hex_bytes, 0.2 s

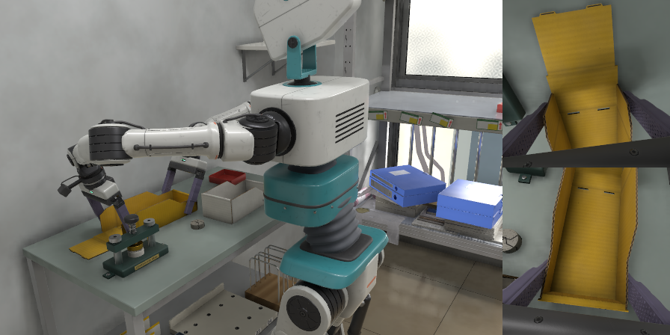R -276 597 1394, -32 87 -38, -76 0 65, 115. L -417 589 1226, 19 96 22, -76 0 64, 128. Base. Camera 1476, -1 32 95, 100 4 0

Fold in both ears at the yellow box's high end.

8008008008008008002408578047E78038387FE008800800800
